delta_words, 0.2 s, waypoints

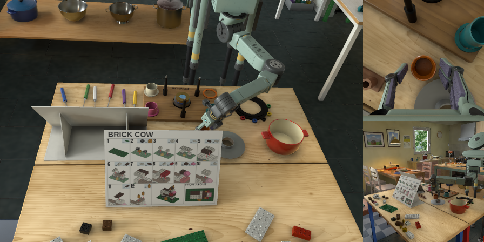R 204 1098 1044, -20 93 31, 84 0 55, 73. Base. Camera 1139, 7 71 70, 100 -9 0

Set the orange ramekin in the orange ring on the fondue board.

R right 0 close 40 B500500500
